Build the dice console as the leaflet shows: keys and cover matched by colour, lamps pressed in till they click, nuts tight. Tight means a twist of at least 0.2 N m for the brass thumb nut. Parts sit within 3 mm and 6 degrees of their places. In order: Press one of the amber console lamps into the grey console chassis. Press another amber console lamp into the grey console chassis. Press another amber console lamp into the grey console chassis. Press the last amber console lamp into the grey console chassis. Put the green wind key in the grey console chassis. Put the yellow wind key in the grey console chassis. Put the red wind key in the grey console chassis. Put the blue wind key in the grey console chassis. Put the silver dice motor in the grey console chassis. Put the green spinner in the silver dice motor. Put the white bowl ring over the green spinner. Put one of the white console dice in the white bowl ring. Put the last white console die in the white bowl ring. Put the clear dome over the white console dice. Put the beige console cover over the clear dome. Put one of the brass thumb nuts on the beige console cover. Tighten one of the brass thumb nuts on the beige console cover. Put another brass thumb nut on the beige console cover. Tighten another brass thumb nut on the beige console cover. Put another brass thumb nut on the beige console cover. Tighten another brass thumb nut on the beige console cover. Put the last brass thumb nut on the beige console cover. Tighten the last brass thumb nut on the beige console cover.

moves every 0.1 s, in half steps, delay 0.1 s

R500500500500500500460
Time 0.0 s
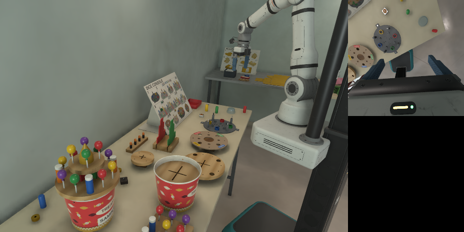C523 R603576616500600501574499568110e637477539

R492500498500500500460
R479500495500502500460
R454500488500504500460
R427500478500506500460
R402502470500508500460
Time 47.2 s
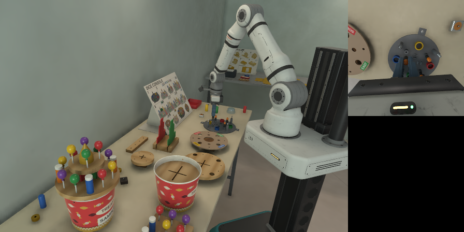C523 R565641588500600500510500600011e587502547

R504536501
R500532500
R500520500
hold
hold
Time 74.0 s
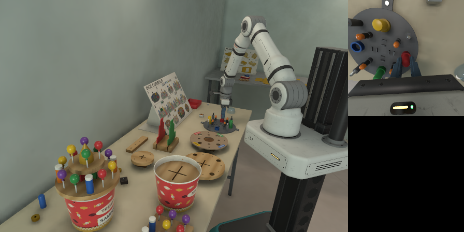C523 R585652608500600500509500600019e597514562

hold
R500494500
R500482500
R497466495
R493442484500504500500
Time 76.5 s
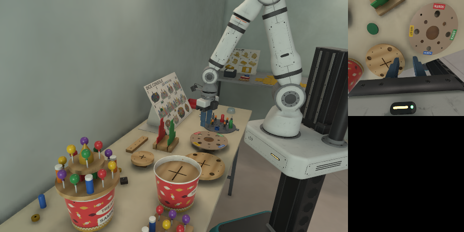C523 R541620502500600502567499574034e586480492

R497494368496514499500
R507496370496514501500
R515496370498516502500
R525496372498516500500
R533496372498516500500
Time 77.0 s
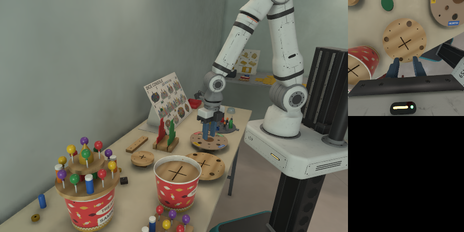C523 R541618468499600501577500564034e587480478

R540496376498518500500
R546496377498518500500
R548496378498518500500
R550498378496520499500
R550500378496522499500
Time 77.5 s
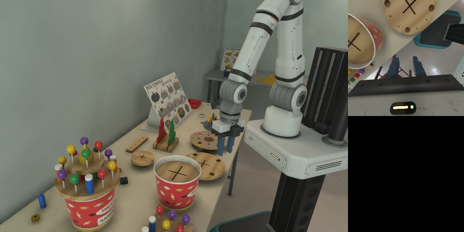C523 R552617436499600501586500551034e592480464

R547502383498520500500
R539504390498518500500
R529506406498516500500
R519510435498512500500
R511510461498506500500
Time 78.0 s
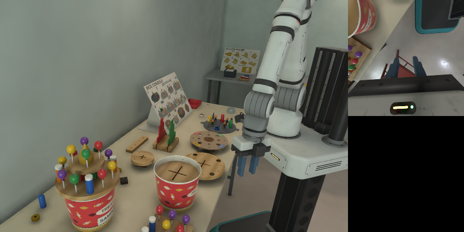C523 R563618407499600500593501536034e595483450

R504506482
hold
hold
hold
B504500500
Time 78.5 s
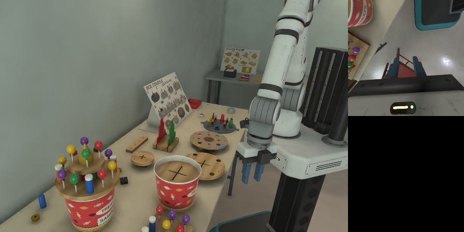C523 R564619402499600500594501533034e595485447

B512500500
B522500500
B531500500
B538500500
B543500500
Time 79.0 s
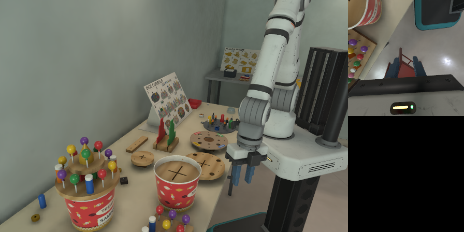C523 R555619398499600499594501533034e587485444

B545500499
B543500499
B538500499
B531500499
B521500499
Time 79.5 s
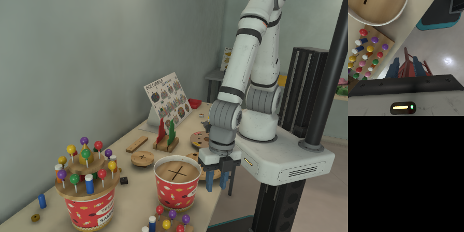C523 R534619391499600500594501533034e566485437

B510500498
R504498501 B505500490
B506500474
B508500453
R496502501 B510500436
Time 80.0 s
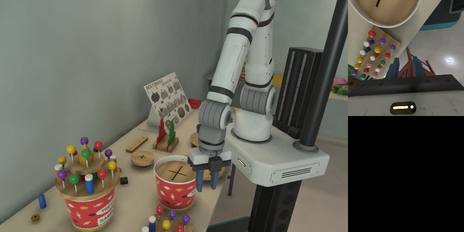C523 R527619391499600500595501530034e559485435

R500500502500502500500 B511499425
B511498423
B508498430
B505497446
B503495468
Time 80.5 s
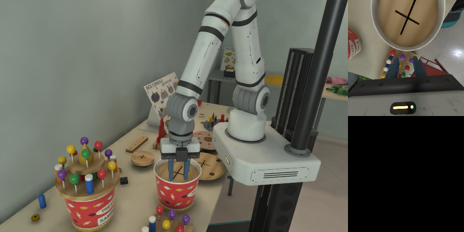C523 R507619403499600500599501512034e547485441

hold
R502498498 B500494487
R503498497 B501494488
B501494487
B501494486
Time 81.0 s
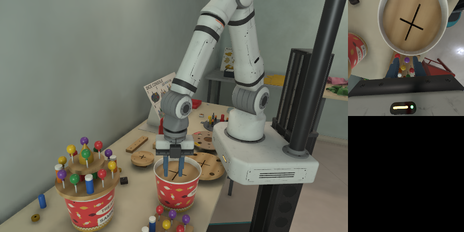C523 R504619406499600500600501508034e545485443

B502493485
B503493484
B503493482
B503493481
R502500500 B503493480
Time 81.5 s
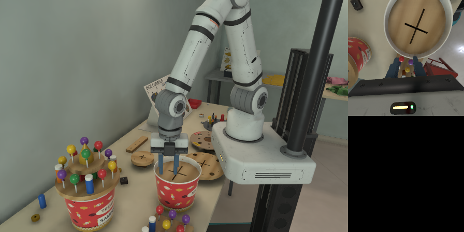C523 R500619409499600500600501504034e542485444

B503493479
B503492477
R500500500 B503492476
B503492475
B504492474
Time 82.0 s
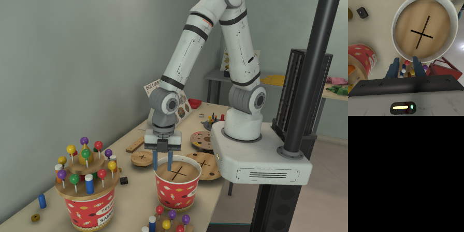C523 R495619414499600500600501499034e539485446

B505491473
B505491473
B504491474
B504491475
B504490475
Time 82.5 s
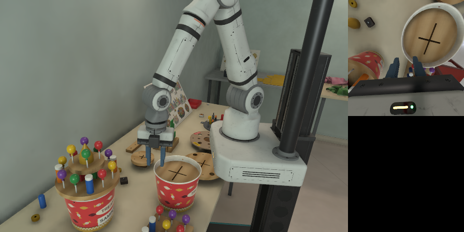C523 R489619421499600500600501492034e535485450

R500500502 B504490476
B504490477
B504490479
B504490481
B504489481
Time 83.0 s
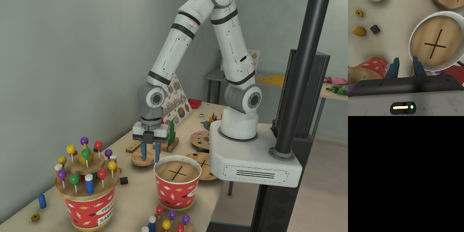C523 R485619427499600500599501486034e532485453

R500500498 B504489482
B503489484
B503489486
B503489488
B503488491
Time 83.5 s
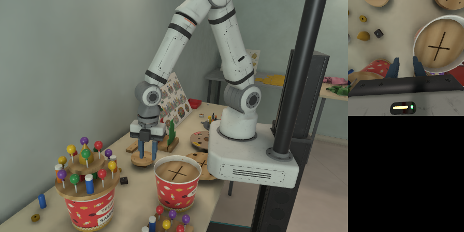C523 R482619430499600500598501482034e531485455

B503488492
R502498498500498500500
B503488494
B504488493
B504488492
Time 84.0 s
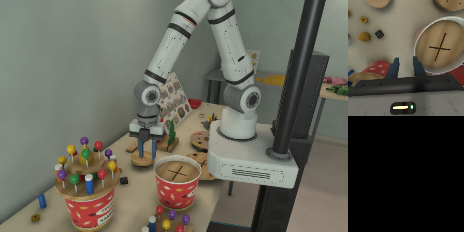C523 R482619431499600500598501482034e530485455

B504488492
B504488490
B504487489
B505487488
B505487487
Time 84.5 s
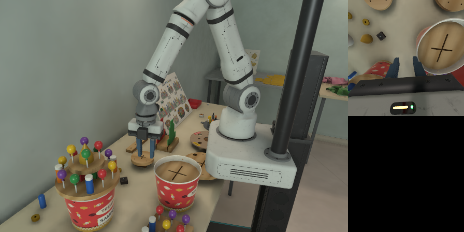C523 R480619433499600500598501480034e529485456

B505487488
B505487487
B505487487
B505487487
B505486487
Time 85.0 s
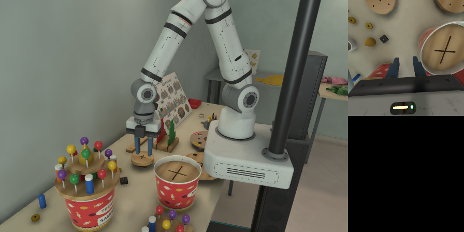C523 R478619436499600500597501477034e528485458

B505486488
B505486489
B500500502
hold
hold
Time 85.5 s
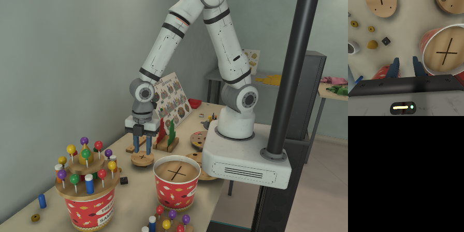C523 R477619438499600500597501475034e527485459

hold
hold
hold
hold
hold
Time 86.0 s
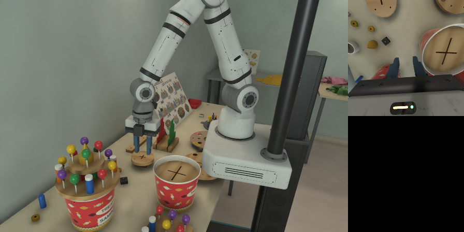C523 R477619438499600500597501475034e527485459

hold
hold
B500500500
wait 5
B499500503
B498500507
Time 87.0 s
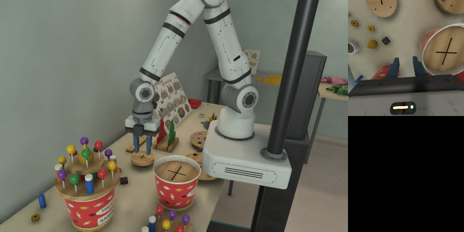C523 R477619438499600500597501475034e527485459

B498500510
B499500511
R500498500 B500500499
R496486501
R490470500
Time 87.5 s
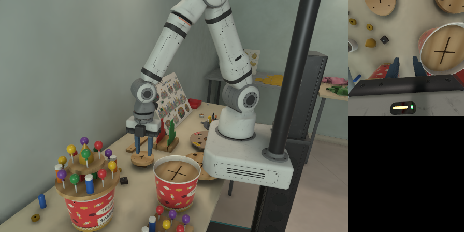C523 R478619437499600500597501477034e528485458

R477446495498502502500
R459428489496504501500
R436416484494506501500
R421414478491506502500
R410418472491506502500
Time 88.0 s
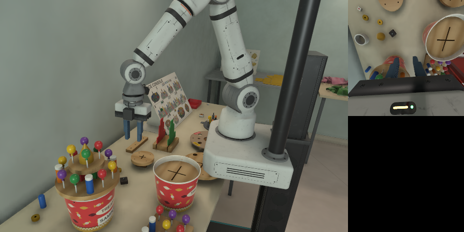C523 R467601434498600496596501474034e533482462

R402426470491506504500
R394436468491506504500
R391448467489506504500
R387460464489506504500
R383476464488508506500
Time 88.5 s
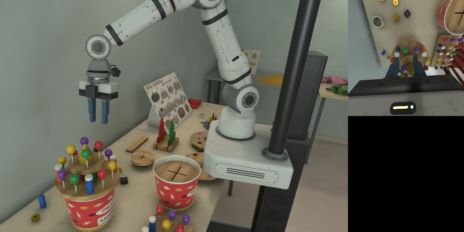C523 R440584426495599488595501468034e525486461

R381498463488508506500
R383520464488508506500
R391546467489506504500
R402570470489506504500
R419592476491506504500
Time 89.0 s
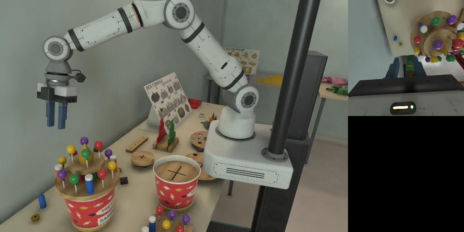C523 R411588417491597479593500462034e503502456

R435604479493504505500
R451614483495504505500
R464622488
R475626492497502503500
R482620496
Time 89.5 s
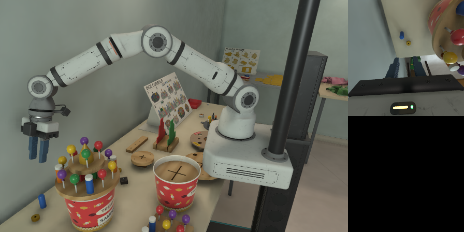C523 R396616413488596474591500459034e487523452

R490604498
R496584499
R500566500
R500548500
R500526500
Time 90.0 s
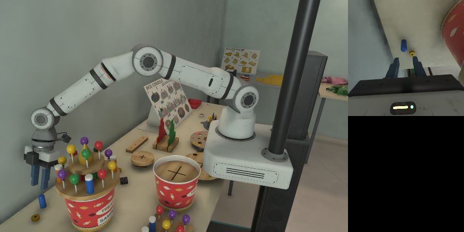C523 R394640412487596474591501459034e480538450

hold
hold
hold
R499508504
R496520507
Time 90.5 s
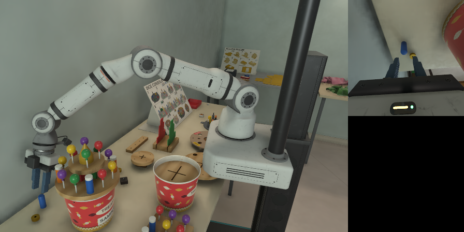C523 R394642412487596474591501459034e479540450

R496536507
R497548503
R500544502
R500528502
R500512500
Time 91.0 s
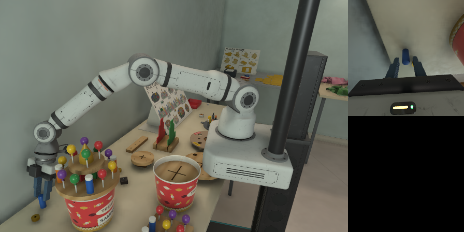C523 R393652413487596474591501459034e477546450

hold
hold
R502500500498500500466
hold
hold
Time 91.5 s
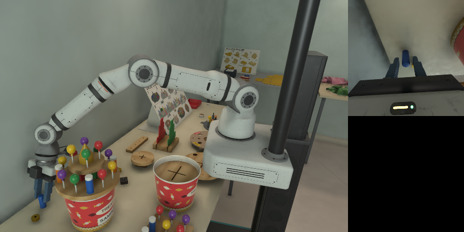C523 R393653413487595473591500459030e476548450

R500498500
hold
hold
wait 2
R500484500
R502464502
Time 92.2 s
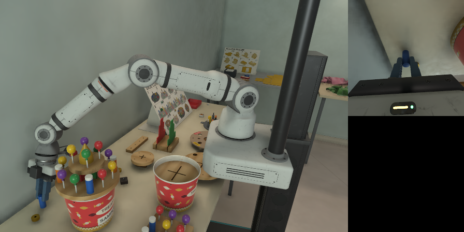C523 R393653413487595473591500459019e476547450

R508436510
R516416522500498500500
R528400541500496500500
R540398558500494498500
R553406573500492498500
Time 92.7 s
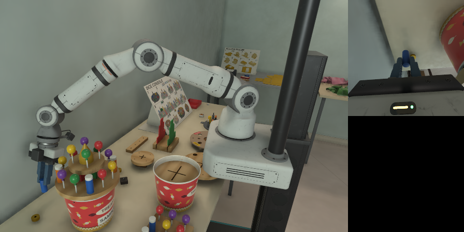C523 R396636418487595473592501460019e481532454

R563420584500490498500
R570432591502490498500
R574440592502490498500
R579448594500490498500
R583456596500490500500
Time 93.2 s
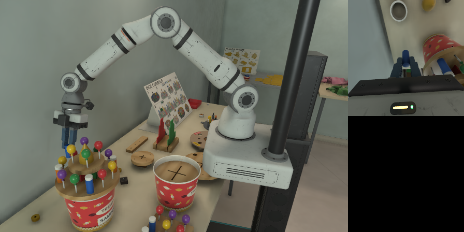C523 R413615440489596472594501467019e495507466

R584464599500490500500
R587468597500488498500
R589474598500488498500
R589478598500490498500
R591482596500490498500
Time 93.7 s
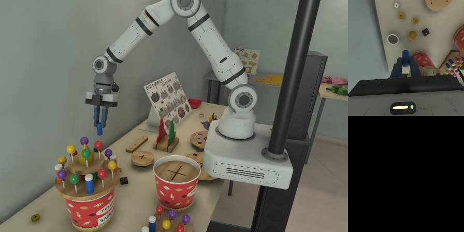C523 R435606465492595471597501476019e512492479

R591484596502490498500
R591488598502488498500
R591492598500488498500
R591496598500490498500
R593498599500490498500
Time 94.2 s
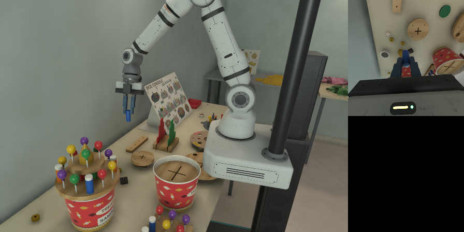C523 R459602490495595470599501486019e528484489

R592500601502488498500
R590504600502488498500
R591508598500490498500
R591510598500490498500
R593512599502490498500
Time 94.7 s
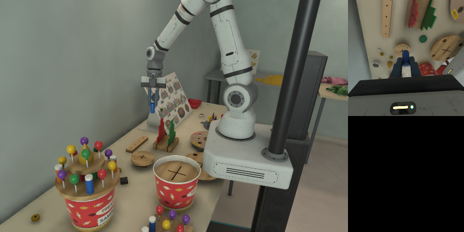C523 R483602516498595470600501495019e539481497

R594514595502490498500
R596518591500490498500
R599520590500490498500
R602524586500490498500
R604526583502492498500
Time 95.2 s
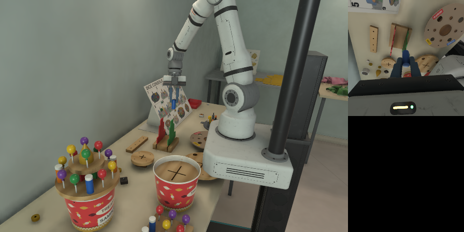C523 R508606540500595470600501503019e546482508

R608530577502492498500
R609532574500490498500
R609538570500490498500
R610544566502492498500
R609552561502492498500
